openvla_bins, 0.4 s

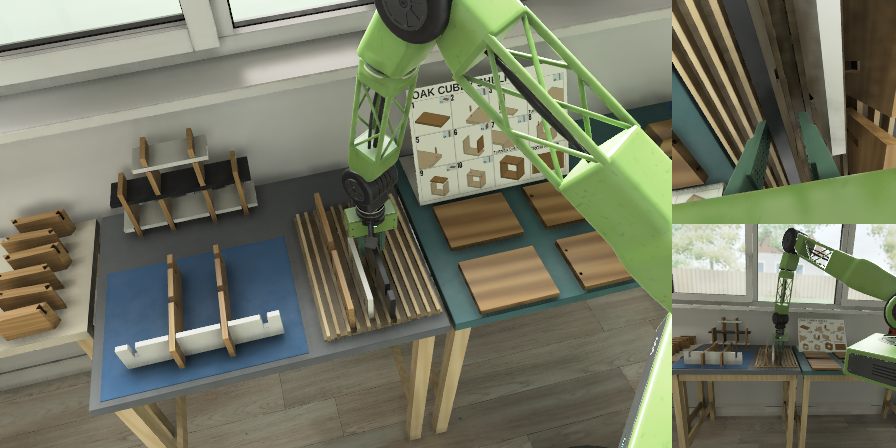R 84 61 1324, 6 64 76, -97 22 -10, 36. Base. Camera 1099, -7 -64 -76

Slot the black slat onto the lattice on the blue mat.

128 128 128 128 128 128 2 128 128 128
